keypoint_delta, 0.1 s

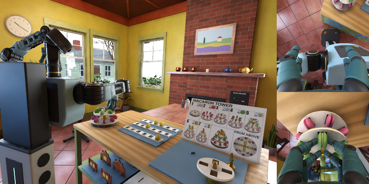R -233 325 1215, -30 94 -16, 46 0 -89, 18, tips 19 -18 130, 19 17 131, -19 9 129, -19 -10 129. L -566 -2 949, 0 100 0, 94 0 -35, 112, tips 19 66 131, 19 -66 131, -19 -66 131, -19 66 131. Base. Camera 451, 0 14 99, 100 -3 0

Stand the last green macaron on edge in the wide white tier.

R500500500502501496498501504t500499500i500501500m500501500r500500499 L500500500 B500500500
